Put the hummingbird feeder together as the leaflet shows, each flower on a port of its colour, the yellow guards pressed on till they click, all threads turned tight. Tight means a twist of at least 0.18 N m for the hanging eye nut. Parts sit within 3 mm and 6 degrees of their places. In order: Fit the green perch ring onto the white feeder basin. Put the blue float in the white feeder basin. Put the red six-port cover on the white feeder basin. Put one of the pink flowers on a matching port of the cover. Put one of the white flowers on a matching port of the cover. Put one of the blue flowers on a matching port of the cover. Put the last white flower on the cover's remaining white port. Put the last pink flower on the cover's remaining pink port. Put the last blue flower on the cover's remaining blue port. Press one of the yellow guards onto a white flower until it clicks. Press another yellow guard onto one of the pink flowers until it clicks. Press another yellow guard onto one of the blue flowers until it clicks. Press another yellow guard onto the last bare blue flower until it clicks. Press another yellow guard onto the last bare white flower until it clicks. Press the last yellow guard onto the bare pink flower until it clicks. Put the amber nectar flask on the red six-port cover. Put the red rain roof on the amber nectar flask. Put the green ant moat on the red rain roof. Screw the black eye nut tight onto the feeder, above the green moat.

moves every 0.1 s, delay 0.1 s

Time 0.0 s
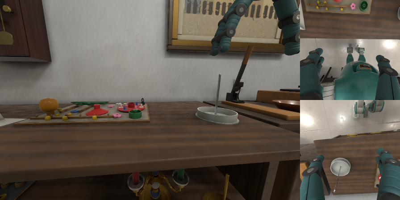C510 R551485302500600500400500495126t500425646i512574647m488574647e618432268 L469452292500600501600500504126t500575645i512426647m488426647e401419273 E497510

hold
B501502504
B505507515
B509514530
B513521544
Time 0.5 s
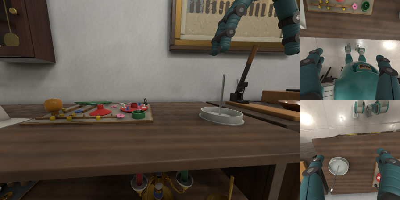C510 R550485300499600500400499493126t500425646i512574647m488574647e619432266 L469452288500600501600500506126t500575645i512426647m488426647e402419269 E497510

B516527556
B518531565
B519534570
B520535572
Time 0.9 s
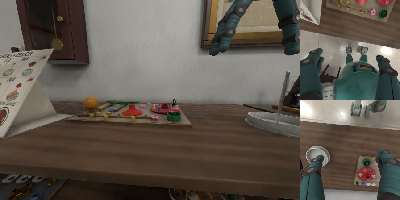C509 R549482304500600500400500492126t500425646i512574647m488574647e621429267 L468450291500600501600500507126t500575645i512426647m488426647e403417271 E497510

B520534571
B518532566
B516528559
B513522548
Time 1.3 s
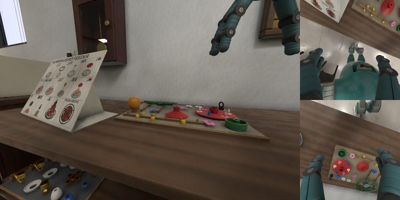C510 R545482302500600500400500492126t500425646i512574647m488574647e617429266 L464449289501600501600499507126t500575645i512426647m488426647e399416268 E497510

B510516535
B506509520
hold
hold
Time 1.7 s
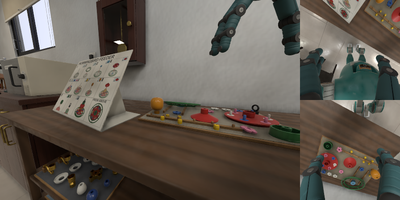C510 R546483301500600500400500494126t500425646i512574647m488574647e614430268 L465451290501600501600499505126t500575645i512426647m488426647e397418269 E497510

hold
hold
hold
hold
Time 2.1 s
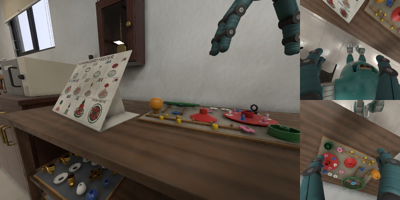C510 R546483301500600500400500494126t500425646i512574647m488574647e614430268 L465451290500600501600500505126t500575645i512426647m488426647e397418270 E497510

hold
R501502504500501500500t500502500i500498500m500498500 L504503504500499500500t500497500i500503500m500503500
R502504509500502500500t500511500i500489500m500489500 L507506509500497499500t500489500i500511500m500511500
R503505512500503501500t500512500i500488500m500488500 L510509514500496499500t500488500i500512500m500512500
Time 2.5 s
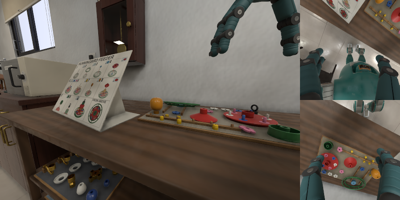C510 R547484302500600500400500495126t500426646i512572647m488572647e614430268 L466451291501600501600499507126t500573646i512428647m488428647e397418270 E497510

R503506513500503501500t500510499i500489499m500489499 L513510516500495499500t500490500i500511500m500511500
R504507517499504501500t500507499i500490499m500490499 L516512518500494499500t500492500i500511500m500511500
R504508520499505501500t500506500i500489500m500489500 L517514520501494498500t500494500i500511500m500511500
R505510523500506502500t500506500i500488500m500488500 L520516524501493497500t500494500i500511500m500511500
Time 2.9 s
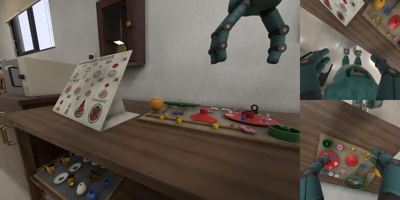C510 R548487309498600499400498500100t500440645i512557646m488557646e614432270 L472456298502600501599498514099t500560646i512443647m488443647e402419275 E497510

R505510524500506502500t500506500i500487500m500487500 L522518526501492497500t500494500i500511500m500511500
R506511526500506502500t500507500i500488500m500488500 L523519527501491496500t500493500i500511500m500511500
R506512527500507503500t500508500i500488500m500488500 L522519527502491496500t500492500i500511500m500511500e515505511
R506513528499507503500t500509500i500488500m500488500e496504508 L522519527502492495500t500492500i500512500m500512500e515505511
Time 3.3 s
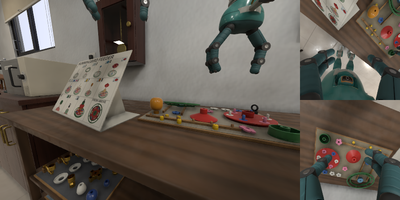C510 R550491320495600499401495510078t500447646i512542647m488542647e612434273 L482464310507600502596493527079t500552646i512456647m488456647e408422281 E497510

R507513528499507504500t500509500i500488500m500488500e495503508 L523518527502492495500t500491500i500512500m500512500
R507512529500507504500t500509500i500488500m500488500 L523519527503491495500t500491500i500512500m500512500
R507513528500507504500t500509500i500488500m500488500 L523519527503491495500t500491500i500512500m500512500
R507513528500507505500t500512500i500488500m500488500 L522518526503491494500t500489500i500513500m500513500
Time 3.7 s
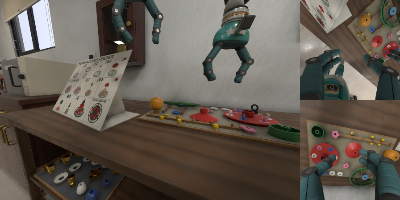C510 R553497332489599498403490520053t500458646i512528647m488528647e610436277 L492472322513599507591485538055t500542646i512470647m488470647e415424286 E497510

R507513528500508505500t500512500i500490500m500490500 L522519526503491494500t500488500i500512500m500512500
R507513528500508505500t500512500i500495500m500495500 L522520527504491495500t500487500i500506500m500506500
R507513528501507505500t500512500i500496500m500496500 L522520527504492495500t500487499i500504499m500504499
R507513528501507505500t500512500i500498500m500498500 L522520526504492495500t500493499
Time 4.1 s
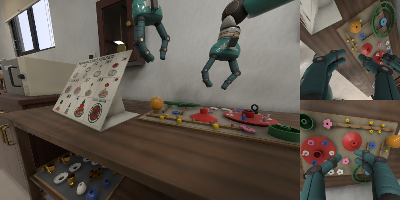C510 R556502344481598499407483531029t500472646i512518647m488518647e608439281 L501480334519597513584476549029t500528646i512482647m488482647e422429291 E497510

R507512528500507505500t500506498i500493498m500493498 L522520526504491495500t500493498i500508498m500508498
R507512528500507504500t500503500i500499500m500499500 L521521526504491495500t500497500i500501500m500501500
R507513527501507504500t500506498i500496499m500496499 L520522527504491495500t500496500
R506513526502507504500t500513496i500492497m500492497 L519522527504491495500t500498500i500501500m500501500e519510506
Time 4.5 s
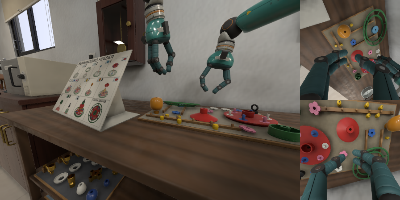C510 R559508357475597501412476541017t500480645i512514646m488514646e605444287 L511489345524595521575468558017t500520645i512486646m488486646e430435295 E497510

R506512525501506504500t500501500i500501500m500501500 L519522526504492496500t500490496i500507497m500507497e520511505
R506511524501506503500t500497502i500505501m500505501 L516525525504492497500t500498500i500501500m500501500
R505511522501506503500 L512528524503492497500t500501501i500497501m500497501
R504509519501505502500 L509525522503493498500
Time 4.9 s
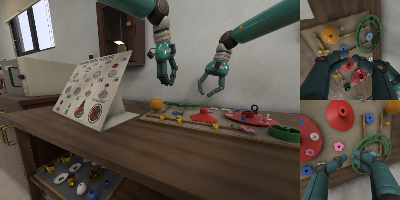C510 R559514369469595505418471549013t500484645i512514646m488514646e599450294 L517500358526592529566461565009t500515644i512488645m488488645e438442300 E497510

R504507515501504501500i500501501m500501501 L507523519503494498500t500502501
R503505512501503501500 L505521516502494499500
R502505511501503501500 L503519514502495499500
R502504508 L502514511501497499500
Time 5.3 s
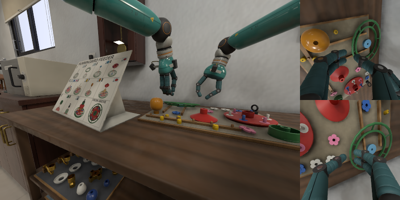C510 R561517375467594507421469553017t500483646i512517647m488517647e595453297 L519510367525591534558458569016t500518645i512484646m488484646e444449302 E497510

R501503506500502500500 L501510507501498499500
R501502505 L500506505
R501502503 L500505503500499500500
R501501502 L501503503500499500500
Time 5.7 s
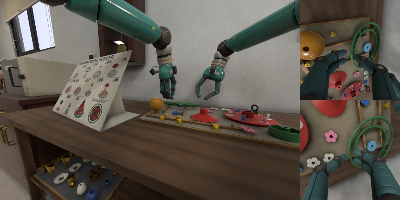C510 R561518378467594508423468555017t500483646i512516647m488516647e593455299 L520514370525590536556456571016t500518645i512484646m488484646e446453303 E497510

L501502501
R500500501500501501500
hold
L500500501
